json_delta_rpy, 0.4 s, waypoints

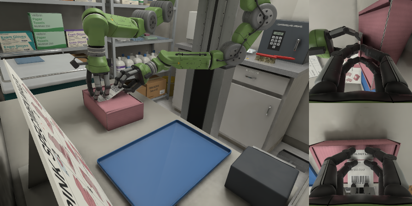R 620 15 966, 5 1 -100, -3 -100 -1, 20, tips 19 -18 147, 18 18 146, -18 16 146, -18 -15 146. L 529 21 980, 95 -2 -31, -31 0 -95, 0, tips 18 5 145, 18 -6 146, -18 -6 146, -18 4 146. Base. Camera 884 654 1279, -58 -67 -46, -77 63 5

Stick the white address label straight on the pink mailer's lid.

{"right": {"position": {"x": -8.1, "y": -1.8, "z": -19.6}, "rotation": {"roll": -0.3, "pitch": 1.5, "yaw": 0.1}, "thumb": {"thumb_x": -1.0, "thumb_y": 1.0, "thumb_z": 0.0}, "index": {"index_x": 0.0, "index_y": 0.0, "index_z": 0.8}, "middle": {"middle_x": 0.0, "middle_y": 9.0, "middle_z": 3.0}, "ring": {"ring_x": 0.0, "ring_y": -11.0, "ring_z": 3.0}}, "left": {"position": {"x": 4.3, "y": -0.5, "z": 5.1}, "rotation": {"roll": 0.0, "pitch": 0.1, "yaw": 0.0}, "thumb": {"thumb_x": 0.0, "thumb_y": 2.7, "thumb_z": 0.5}, "index": {"index_x": 0.0, "index_y": -2.9, "index_z": 0.5}, "middle": {"middle_x": 0.0, "middle_y": -3.0, "middle_z": 0.6}, "ring": {"ring_x": 0.0, "ring_y": 2.6, "ring_z": 0.4}}}
